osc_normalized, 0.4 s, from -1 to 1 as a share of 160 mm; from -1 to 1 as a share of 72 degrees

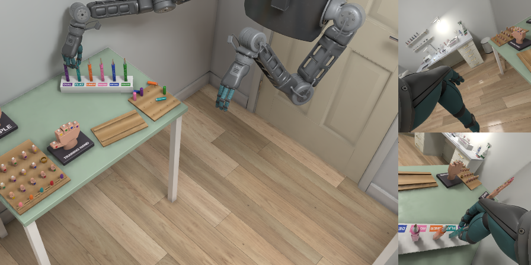R 501 -688 891, -10 -1 -99, 99 9 -10, 8, tips 15 35 124, 24 58 125, 7 58 126, -10 41 66. L 460 -3 1068, 0 0 -100, -100 0 0, 96, tips 15 12 123, 21 -106 124, 4 -106 125, -13 -107 122. Base. Camera 1612 474 2301, -58 -29 -76, -52 85 7

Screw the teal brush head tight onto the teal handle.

[-0.003, 0.000, -0.001, 0.001, 0.003, -0.590, 1.00, 0.003, 0.017, -0.006, -0.003, -0.014, -0.003, -0.005, -0.011, -0.004, 0.000, 0.000, -0.027, 0.000, 0.000, 0.000, 0.000, 0.000, 0.000, -1.00, 0.000, 0.000, 0.000, 0.000, 0.000, 0.000, 0.000, 0.000, 0.000, 0.000, 0.000, 0.000, 0.000, 0.000, 0.000]
